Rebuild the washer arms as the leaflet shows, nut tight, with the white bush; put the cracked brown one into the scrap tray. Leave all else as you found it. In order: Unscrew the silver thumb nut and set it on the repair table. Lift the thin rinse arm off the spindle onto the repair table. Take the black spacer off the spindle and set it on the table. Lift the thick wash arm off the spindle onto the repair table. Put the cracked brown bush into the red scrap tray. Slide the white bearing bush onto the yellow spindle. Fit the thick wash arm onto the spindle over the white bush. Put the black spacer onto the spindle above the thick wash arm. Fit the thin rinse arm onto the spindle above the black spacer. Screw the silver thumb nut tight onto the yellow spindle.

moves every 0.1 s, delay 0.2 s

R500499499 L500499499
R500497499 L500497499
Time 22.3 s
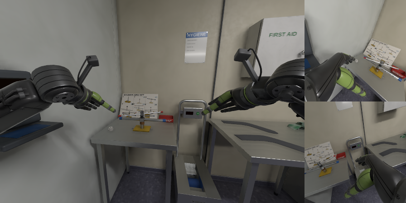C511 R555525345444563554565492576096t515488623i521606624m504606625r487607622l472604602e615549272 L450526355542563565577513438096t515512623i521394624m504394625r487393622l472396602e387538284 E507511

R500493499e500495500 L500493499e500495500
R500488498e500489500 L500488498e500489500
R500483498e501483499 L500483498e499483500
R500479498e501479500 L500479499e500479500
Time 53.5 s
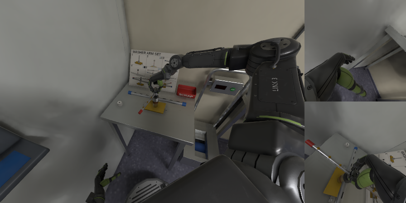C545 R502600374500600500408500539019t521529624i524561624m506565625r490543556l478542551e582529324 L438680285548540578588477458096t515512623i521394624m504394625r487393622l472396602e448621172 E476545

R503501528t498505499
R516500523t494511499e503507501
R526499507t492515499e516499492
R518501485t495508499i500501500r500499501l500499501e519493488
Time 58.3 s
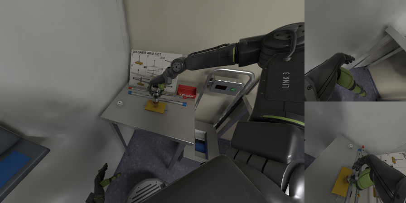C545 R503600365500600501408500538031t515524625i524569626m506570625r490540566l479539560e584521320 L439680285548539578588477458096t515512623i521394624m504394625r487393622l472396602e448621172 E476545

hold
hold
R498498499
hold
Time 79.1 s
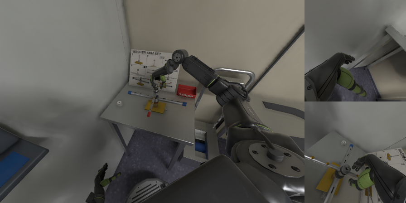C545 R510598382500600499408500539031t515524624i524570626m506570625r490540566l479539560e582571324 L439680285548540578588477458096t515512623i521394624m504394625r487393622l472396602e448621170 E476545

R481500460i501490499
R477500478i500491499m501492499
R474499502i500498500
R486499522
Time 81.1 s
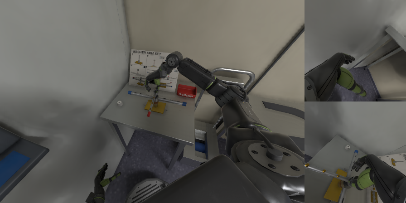C545 R500597374500600499408501539032t522522625i523569626m506569626r490540566l479539560e580572326 L439680285548540578588477458096t515512623i521394624m504394625r487393622l472396602e448621171 E476545

R526501498t494507499
R514499478t498502500
R495497465t499500500
R485498461
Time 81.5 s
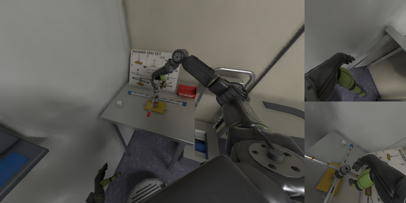C545 R510597382500600499408500539031t516524624i524570626m507570626r490540566l479539560e582571324 L439680285548540578588477458096t515512623i521394624m504394625r487393622l472396602e448621170 E476545

R484499459i501490499
R492500472i500491498m501493498
R499499489i500498499m500493498
Ri501501500m500499500
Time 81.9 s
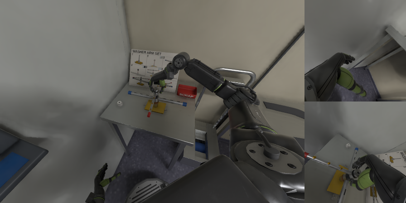C545 R506597368500600500408500539034t515524624i523571626m506575627r490540566l479539560e588571320 L439680284548540578588477458096t515512623i521394624m504394625r487393622l472396602e448621170 E476545

hold
hold
hold
R498498499
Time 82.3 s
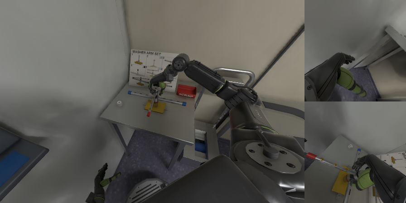C545 R505597366500600500408500539031t515524624i524569625m507569625r490540566l479539560e588571321 L439680285548540578588477458096t515512623i521394624m504394625r487393622l472396602e448621171 E476545

hold
hold
hold
R485499505
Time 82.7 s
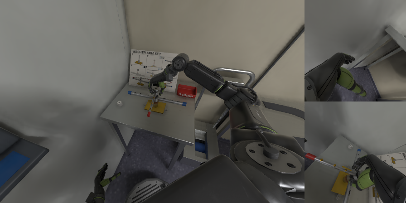C545 R505597366500600500408500539031t515524624i524570625m507570626r490540566l479539560e588572321 L439680285548540578588477458096t515512623i521394624m504394625r487393622l472396602e448621171 E476545

R474499513e475500514
R484499523
R503499531
R513499534
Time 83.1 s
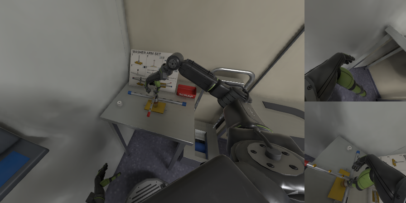C545 R499597370500600499408500539031t515524624i524570625m507570626r490540566l479539560e582572324 L439680285548540578588477458096t515512623i521394624m504394625r487393622l472396602e448621171 E476545

R519499534t491502500
R526499522t485509499
R526500499t491510499
R513500479t499503500
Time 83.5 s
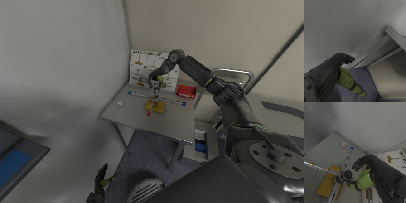C545 R505597383500600499408500539035t517520625i524570625m507570626r490540566l479539560e578571327 L439680285548539578588477458096t515512623i521394624m504394625r487393622l472396602e448621172 E476545

R495498466t501500500
R485497461
R483499461i501491499
R478500478
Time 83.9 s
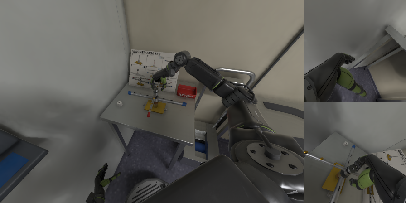C545 R508597374500600500408499539035t514525624i524577626m506572626r490540566l479539560e585571322 L438680284548540578588477458096t515512623i521394624m504394625r487393622l472396602e448621170 E476545

R474499503i499499500m500495499
R485499522m500499499
R503500532i500501500
R513500535
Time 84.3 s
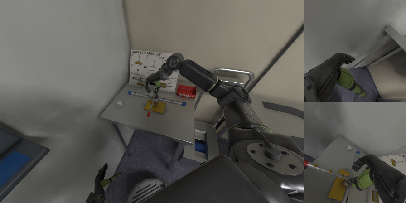C545 R499597370500600500408500539030t515524624i524569625m506570626r490540566l479539560e582572324 L439680285548540578588477458096t515512623i521394624m504394625r487393622l472396602e448621172 E476545

R518499534t491501500
R525499521t485509499
R526500499t492510498
R513499479t499503499e525497488
